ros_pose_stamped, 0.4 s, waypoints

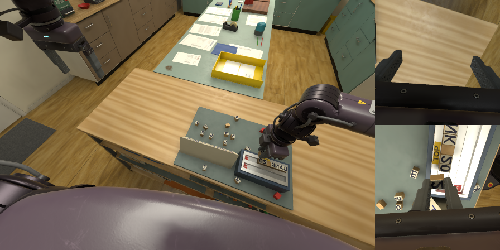R 397 -238 135, 1 0 -100, -100 -3 -1, 21. L 432 398 397, 0 0 -100, 0 100 0, 110. Base. Camera 125 14 661, 55 10 -83, 19 -98 0
right_pose: {position: {x: 0.3968, y: -0.2375, z: 0.1351}, orientation: {x: -0.717, y: 0.697, z: -0.005, w: 0.004}}
right_gripper: {position: 0.0208}
left_pose: {position: {x: 0.4322, y: 0.3976, z: 0.3971}, orientation: {x: 0.000, y: -1.000, z: 0.001, w: 0.001}}
left_gripper: {position: 0.1100}
base: {forward: 0.0000, left: 0.0000, turn_left: 0.000}

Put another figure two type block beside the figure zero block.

right_pose: {position: {x: 0.3866, y: -0.2268, z: 0.1095}, orientation: {x: -0.641, y: 0.768, z: 0.001, w: 0.001}}
right_gripper: {position: 0.0117}
left_pose: {position: {x: 0.4327, y: 0.3981, z: 0.3968}, orientation: {x: -0.001, y: -1.000, z: 0.001, w: 0.001}}
base: {forward: -0.0002, left: 0.0005, turn_left: 0.000}
